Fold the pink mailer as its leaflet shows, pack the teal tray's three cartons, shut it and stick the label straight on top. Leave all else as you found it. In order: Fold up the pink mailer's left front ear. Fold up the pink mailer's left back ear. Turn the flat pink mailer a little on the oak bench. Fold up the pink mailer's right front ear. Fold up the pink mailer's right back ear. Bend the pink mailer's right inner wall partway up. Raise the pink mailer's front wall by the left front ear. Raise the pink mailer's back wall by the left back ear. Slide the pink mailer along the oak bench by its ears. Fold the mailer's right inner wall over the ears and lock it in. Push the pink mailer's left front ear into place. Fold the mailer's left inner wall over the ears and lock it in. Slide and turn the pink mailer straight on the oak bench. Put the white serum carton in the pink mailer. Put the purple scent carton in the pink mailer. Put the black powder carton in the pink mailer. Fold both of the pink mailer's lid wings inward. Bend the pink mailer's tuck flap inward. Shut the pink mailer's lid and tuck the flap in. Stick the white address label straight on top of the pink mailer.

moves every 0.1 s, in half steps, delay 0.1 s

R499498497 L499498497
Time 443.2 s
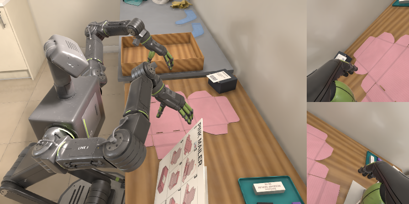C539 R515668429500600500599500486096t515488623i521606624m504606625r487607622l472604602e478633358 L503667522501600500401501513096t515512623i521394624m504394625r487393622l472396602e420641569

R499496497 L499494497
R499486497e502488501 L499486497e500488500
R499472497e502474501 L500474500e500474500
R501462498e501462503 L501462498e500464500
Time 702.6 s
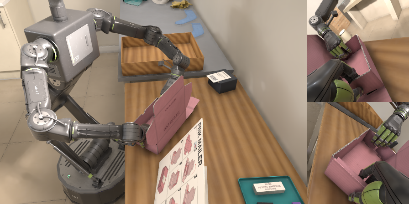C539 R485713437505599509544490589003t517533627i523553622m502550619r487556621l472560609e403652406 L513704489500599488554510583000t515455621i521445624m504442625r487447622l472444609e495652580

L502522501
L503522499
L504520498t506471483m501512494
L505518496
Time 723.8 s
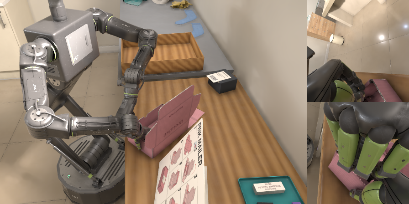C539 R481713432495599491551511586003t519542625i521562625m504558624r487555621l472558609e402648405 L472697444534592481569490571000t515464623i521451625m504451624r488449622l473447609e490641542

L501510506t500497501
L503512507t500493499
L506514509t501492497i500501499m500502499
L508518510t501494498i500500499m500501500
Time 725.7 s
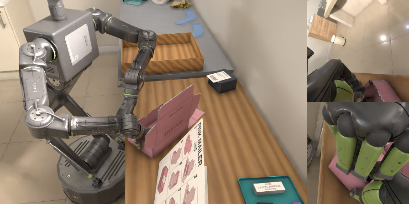C539 R481713432495599490551511585003t519542625i521562625m503558624r487555621l472558609e403648405 L472698444533592479570492571000t513464624i521456623m504451625r488449622l473447609e490642542

Li501494501
Li501493502
Rt496515494m501495498r500500501
Lt501494498i502492502
Rt496513495i500491497m500496498r501499500 Li502492502
Rt496511496i500493498m500497499r501498499 Li502492502
Rt496509497i500494499m500498500 Lt501495498i502492502
Rt496508497i500495499r499500500 Li502492502
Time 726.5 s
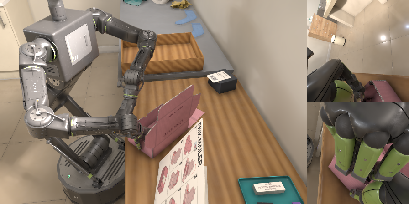C539 R481714432495599490551511585003t519542625i521562625m504559624r488555621l472558609e403648405 L471698443533592479569491571000t512464624i521457623m504451625r488449622l473447609e489643542

Rt496507498m500498500 Li502492502
Rt496506498m500498500 Li502492502
R496510500i500495499m500499500 Li502491502
Rt497506498r501500500 Lt501495499i502491502
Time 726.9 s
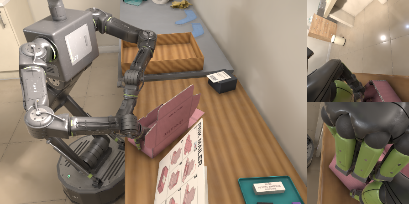C539 R481714432495599490551511585004t519542625i521563626m504559625r487556621l472558609e403648405 L471698443533592479569491571000t512465624i521457623m504451625r488449622l473447609e489643542

Li502491502
Rt498505498i500495499 Li502491502
Li502491502
Rt499509497i499493498m501497499 Li502491502
Rt500521491i499486495m501494497r500499500 Li502491502
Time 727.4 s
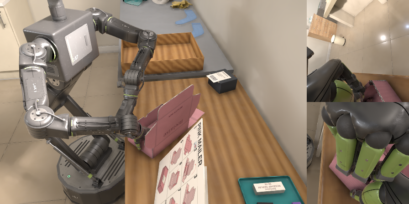C539 R481714432495599490551511586005t518542625i521563626m503560625r488556622l472558609e403648405 L471698443533592479569491571000t512465624i521457623m504451625r488449622l473447609e489643542

Rt502534482i499479492m501490495r500497499 Li502491502
Rt504539477i499476490m501488494r500496498 Lt501496498i502491502
Li502491502
R496512500 Li502491502
R497516498 Lt501496499i502490502
R495520497i500476490r501497499
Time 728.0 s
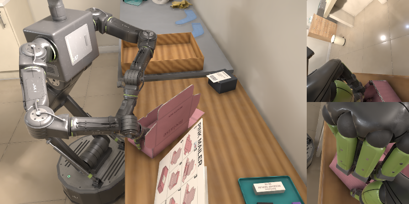C539 R481714432495599490550511586002t519544624i520562625m505559624r487555621l472558609e403649405 L471698443533592479569491571000t512465623i521457623m504451625r488449622l473447609e489643542

R495524497
R492528497
R485530498t499540476i492478491m499491497r500497499
hold
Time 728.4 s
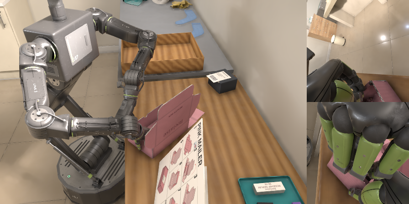C539 R482714431496600491552510585001t524543625i529561625m505557623r488554621l472558609e403649405 L471698443533592479570491571000t512463623i521454622m504451625r488449622l473447609e489643542

R485530498 Li502494503
R489530498497498505500
Lt501497499
hold
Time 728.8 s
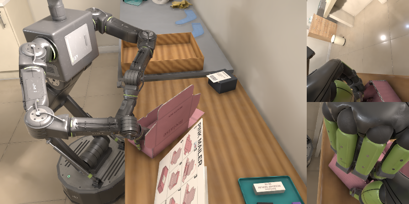C539 R481714431496599491551510586001t521544624i524563626m503558624r487555621l472558609e403649405 L471698443533592479569491571000t513463623i521454622m504451625r488449622l473447609e489643542

Lt501497500
Rt500531484i497482494m501493497 Lm500500499
R491524499498502503500t499511496i499494498m500497499r500499500
R494516501500504504500t500499500i500501500m500501500r500501500l500501500
R496508502500504504500t500497500i501503500m500503500r500503500l500504500
R498500503501504503500t500495500i501505500m500505500r500505500l500506500
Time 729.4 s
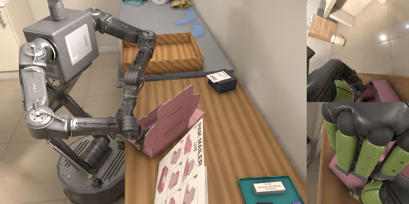C539 R481714432496599491552510585004t521543625i523564626m503559624r487556621l472558609e402649405 L471698443533592479570491571000t512462623i521454622m504450625r488449622l473447609e489643542

R501494503t497485499i499508499m501509500r500509500l500508500
Rt496487500i498506500r500508500l500507500
Rt496492500i498500500m501501501l500504500
Rt497498500i498494500
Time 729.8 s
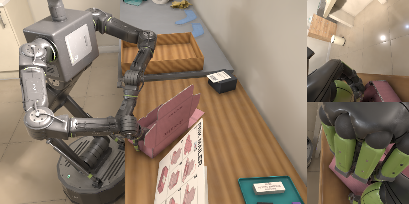C539 R481714432494599491553510584024t518531624i523572625m504568624r487564621l472567609e402649405 L471698443533592479570491571000t512462623i521455621m504450624r488449622l473447609e489643542

hold
hold
Rm500499500
Ri500499500
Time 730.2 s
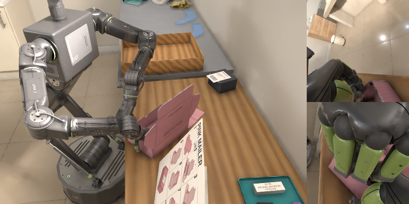C539 R481714432494599491553510584021t516529624i521565625m504565625r487566621l472568609e402649405 L471698443533592479570491571000t512462623i521455621m504450624r488449622l473447609e489643542

hold
hold
R502500504
hold
hold
R502500501
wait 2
R504478500502506497500
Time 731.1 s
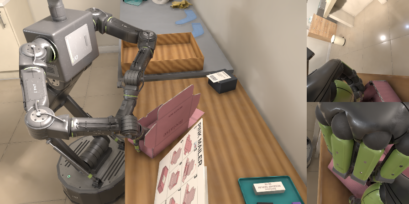C539 R481715432494599491553510584021t516529624i521565625m504565625r487566621l472568609e403649405 L471698443533592479570491571000t512462623i521455621m504450624r488449622l473447609e489643542

R508454498505512496500
R508438495504510498500e490472489
R506434499501506498500e495468490
R504438498500506500500
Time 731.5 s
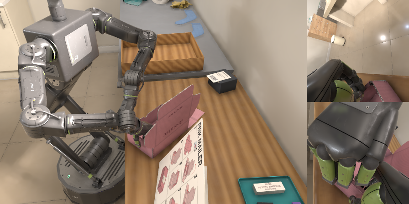C539 R483704431496600494559507581021t516529624i521565625m504565625r487566621l472568609e401646403 L471698443533592479570491571000t512462623i521454621m504450624r488449622l473447609e489643542

R504448500
R502468501
R502488501
hold
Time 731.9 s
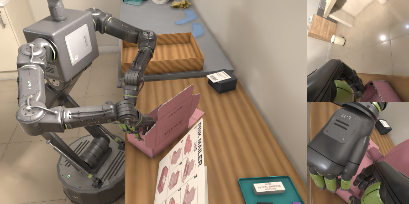C539 R483695431496600494560507579021t516529624i521565625m504565625r487566621l472568609e400641402 L471698443533592479570491571000t512462623i521454621m504450624r488449622l473447609e489643542

hold
R504500505496500495500t499504500i500496500m500495500r500495500l500495500
R510502506494500491500
Rt500504500i500495500m500495500r500495500l500494500
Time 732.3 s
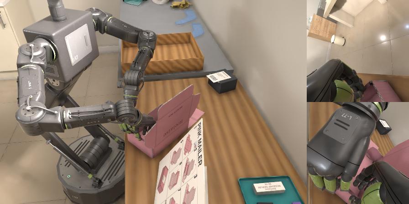C539 R484696431498600493560507579017t515531624i521563625m504563625r487564621l472565609e400641402 L471698443533592479570491571000t512462623i521455621m504450624r488449622l473447609e489643542

R502500504t500504500i500495500m500495500r500495500l500494500
R501498503498500499500t500504500i500495500m500495500r500495500l500494500
Rt500504500i500495500m500494500r500495500l500494500
Rt500504500i500495500m500494500r500495500l500494500
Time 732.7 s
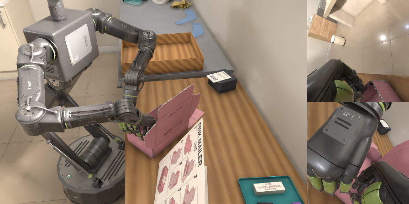C539 R485696432500600491561507579006t515535624i521557625m504556626r487557622l472558609e400641402 L471698443533592479570491571000t512462623i521455621m504450624r488449622l473447609e489643542

Rt500504500i500495500m500495500r500495500
Rt500504500i500495500r500496500
Rt500504500
Rt500504499i500497499m500498499
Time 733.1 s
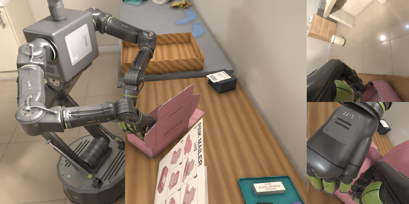C539 R485696432500600491561507579000t515540624i521552626m504551626r487552622l472553609e400641402 L471698443533592479570491571000t512462623i521455621m504450624r488449622l473447609e489643542

Rt502517494i499490496m500495498
Rt502517493i499490496m500496498 Li501494503
Rt501509497i499494498m500498499
Rt501501500i500497499m500501500
Ri500497499
Rt500501499
hold
Rt500503499
R500502500502502501500
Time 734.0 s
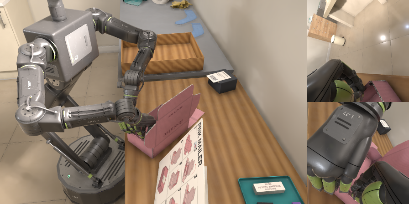C539 R485696432500600491561507579000t515541624i521551626m504550625r487551622l472553609e400641402 L471698443533592479570491571000t512462623i521455621m504450624r488449622l473447609e489643542

R498506499502508504500
R499508497502510504500
R500510500
R500510500500502500500
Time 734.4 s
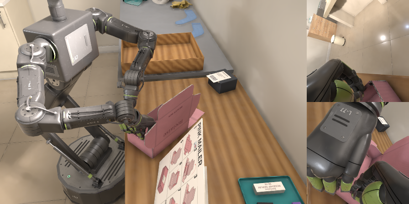C539 R484697431498600493564507576000t514542624i521551626m504550625r487551622l472553609e400642402 L471698443533592479570491571000t512462623i521455621m504450624r488449622l473447609e489643542

R499508502t501503499
R501508503
R501510503
R501512503
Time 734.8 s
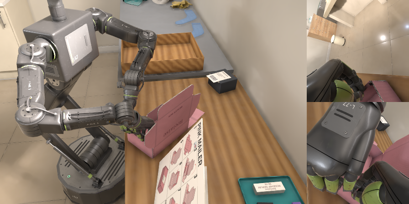C539 R484699431498600493565507576000t515541624i521550626m504549624r487551622l472553609e399642402 L471698443533592479570491571000t512462623i521454621m504450624r488449622l473447609e489643542

hold
hold
R499514502498500503500
R499518502497500505500
R499520502495500504500m500501501
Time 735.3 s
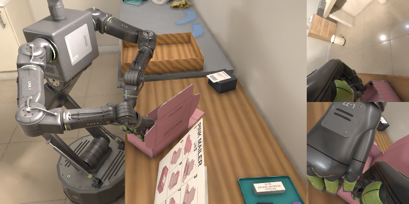C539 R484699431498600492565507576000t514541624i521550625m504548624r487551622l472553609e400643402 L471698443533592479570491571000t512462623i521454621m504450624r488449622l473447609e489643542

R499524502495500504500t501507497i500498499m500498500r500496500l500496500
R500526500496500507500i500498499
R500528500496500507500m500500501
R498530499496500507500t501508498 Li501494503
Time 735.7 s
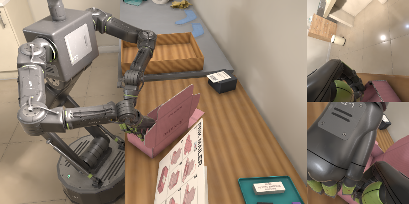C539 R485699432497599490565510575000t514539624i521548624m504546623r487548622l472550610e401643403 L471698443533592479569491571000t512462623i521454622m504450624r488449622l473447609e489643542

R497532498496500507500t501509498i499498500
R497532498
hold
hold
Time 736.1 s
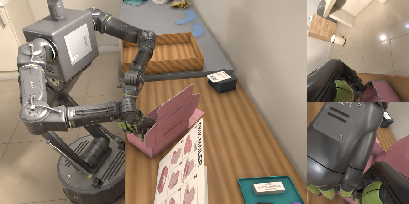C539 R485700432495599487565513575000t514539624i521548625m504545622r487547622l472549609e403642403 L471698443534592479569491571000t512462623i521454622m504450624r488449622l473447609e489643542

R495534497 L510534511
R495536497
R494538494 L510536511
R494540494
hold
R494540494
hold
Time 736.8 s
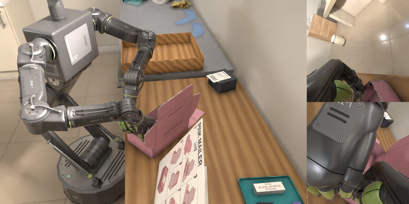C539 R485700432495599487565513575000t514539625i521548625m504545622r487547622l472549609e403642403 L471698443534592479569491571000t512462623i521455621m504450624r488449622l473447609e489643541

hold
R494528494502498504500
R493516493504498500500 Li502493504
R494504494506500499500t502510497i500497499m500501502 Li502493504
R496492495506500499500t502511496m500502501r500504500l500504500 L511536512
R498482496506500499500t502510497e492488495
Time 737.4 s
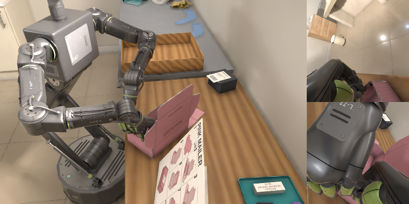C539 R485699431496599489564510576000t514541624i521550625m504547624r487547622l472549609e401642403 L471699443533592479570491571000t512463624i521456621m504450624r488449622l473447609e489643541

R502476501504500498500i499495498
R502482504502500497500t502512496i499493497m500499499
Ri499493497 Lt501497499
Rt502514495i499492497m500498499
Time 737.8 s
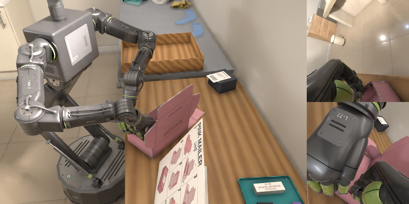C539 R484695431498600492565507576000t514542624i521550626m504549624r487551622l473553609e399641402 L471699443533592479570491571000t512463624i521457621m504450624r488449622l473447609e489643541

Rt502514494i499491496 Li502491504
hold
R502502501506500502500t502505497i500498498m500503500r500505501l499505500
R501504503511500502500t501489500i501513501m500513501r500515501l499512501
Rt500478501i501519501m500517501r500519500l500518500
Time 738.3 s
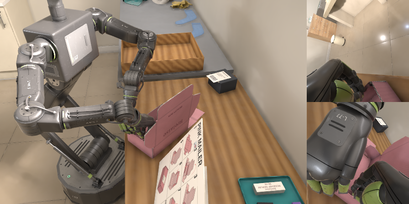C539 R484696431498600496565505576000t514543623i522552625m504551624r487554622l472556609e399641402 L471699443533592479570491571000t512463623i521456621m504450624r488449622l473447609e489643541

Rt500478502i500518500m500518501r501512499l500512500
Ri499511499m500512500r501508499l500510499
Rt500495500r500504500l500506499
hold
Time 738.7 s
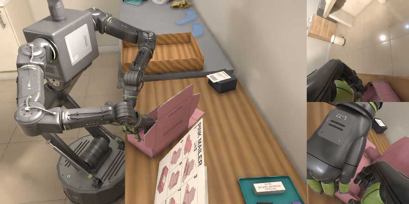C539 R484696431498600497565504576034t515522624i521572625m504571625r488571621l472572609e399642402 L471699443533592479570491571000t512463623i521456621m504450624r488449622l473447609e489643541

R502502501
R501516503
R501534503
R501542503
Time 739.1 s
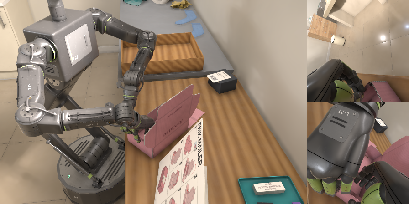C539 R484698432498600497565504576036t515521624i521573625m504572625r487573622l472575609e399642402 L471699443533592479570491571000t512463623i521456621m504450624r488449622l473447609e489643541

R501544503 L512534515
R501542503 L510526514
R501536503 L510518514
R501520503 L507510511
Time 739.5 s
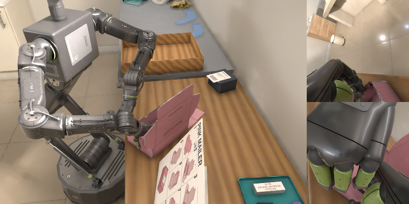C539 R484708432497600497565504576036t515521624i521573625m504572625r487573622l472575609e400646403 L471699443533592479569491571000t512463623i521455621m504450624r488449622l473447609e489643541

L504502509
L502494508
L500486507t503484493i500503499m500504498e503486499
L500474507t505471485i498513494m500508496
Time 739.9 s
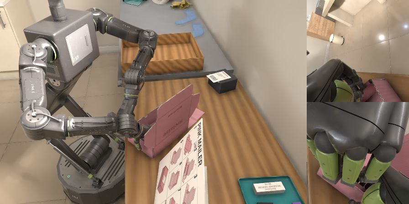C539 R484710432497600497564504576036t515521624i521573625m504572625r487573622l472575609e400648403 L472697444533592481569490572000t512461623i522449624m504450624r488449622l473447609e490642542

L505468508t505466480i498518491m501511495
L505478508t503478488i496511495m501508496
Lt500495497i498503499m500505497
Lt498503501i500500501m499503498
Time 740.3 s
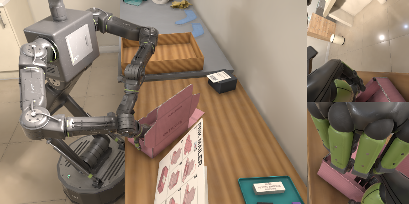C539 R484710432498600497565504576036t515521624i521573625m504572625r487573622l472575609e399647403 L473693445534592481569490571000t515445616i524456622m504451624r488449622l473447609e491638543

Lt497511504i499495503m500501500
Lt497515506i500494503m500499501
Lt497514505
R498496503
Lt497513504i501496501
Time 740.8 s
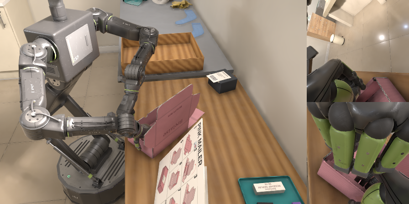C539 R484710432497600497565504576036t515521624i521573625m504572625r487573622l472575609e399647403 L473693445534592481569490571000t514448617i523452625m503452625r488449622l473447609e491638543

R496498502
Lt496513504i502496502
Lt496513504i502495502
Li502495502
R499484502501502498500t500496500i500504500m500504500r500504500l500504500 L506494513501496503500t496512504
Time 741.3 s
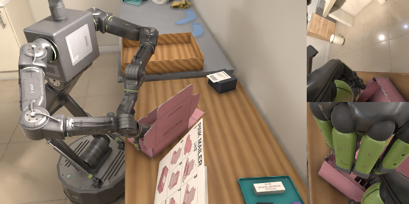C539 R483710432498600497565504576036t515521624i521573625m504572625r487573622l472575609e399647403 L473693445534592481569490571000t514449617i524451625m504453624r488449622l473447609e491638543

R498462503 L520488532502490508500
R498442503502504497500 L537480550503482514500t495510503m500497501
R498432506504506498500e492472490 L549476564504476519500
R505440522504510498500 L554474572505474522500i499501500
